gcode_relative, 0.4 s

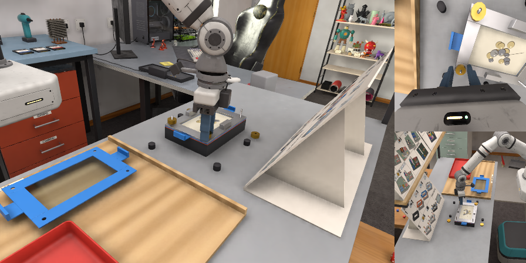R 619 271 60, 0 0 -100, -24 97 0, 32. Base. Camera 881 -238 369, -44 77 -47, 85 52 6

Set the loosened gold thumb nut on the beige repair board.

G91 G1 X0.0 Y0.0 Z-0.2 A0.0 B0.0 C-41.2 S32.1
